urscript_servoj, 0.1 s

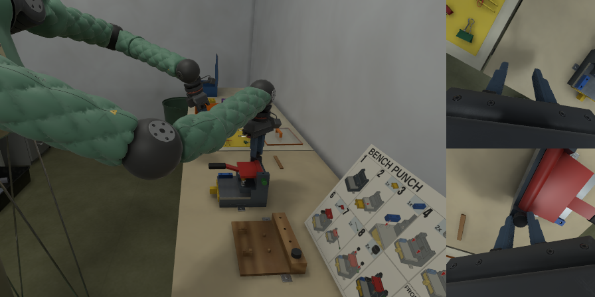R joints 62 -8 -72 63 -125 94 108, 797 306 919, 0 -1 -100, -69 -73 0, 24. L joints 18 79 -37 125 -129 75 72, 599 505 964, 31 15 -94, 44 -90 0, 44. Torso joints 811. Base. Camera 700 -637 1349, -2 91 -41, 100 4 3
servoj([1.0763, -0.1323, -1.2588, 1.0936, -2.1888, 1.6431, 1.8808]) # right
rq_move(200) # right
servoj([0.3211, 1.3819, -0.6455, 2.1893, -2.2512, 1.3031, 1.2649]) # left
rq_move(154) # left
set_torso([0.811])
set_base([0.000, 0.000, 0.0000])

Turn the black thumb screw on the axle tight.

servoj([1.0385, -0.1442, -1.1967, 1.0964, -2.2565, 1.6724, 2.3625]) # right
rq_move(207) # right
set_base([0.000, 0.000, 0.0002])
